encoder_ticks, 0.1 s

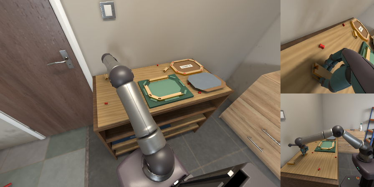R joints -2 56 -9 49 -31 72 90, 719 -126 35, 0 0 -100, 12 -99 0, 21, tips 15 27 125, 24 63 126, 7 63 126, -10 40 66, -21 39 60. Torso joints 538. Base. Camera 13 114 604, 59 -34 -73, -49 -87 0
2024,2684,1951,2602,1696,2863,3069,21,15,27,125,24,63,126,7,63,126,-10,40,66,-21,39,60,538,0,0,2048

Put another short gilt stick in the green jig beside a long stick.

2024,2684,1951,2602,1696,2863,3069,5,17,43,120,23,57,123,6,57,123,-10,40,63,-21,39,57,538,0,0,2048
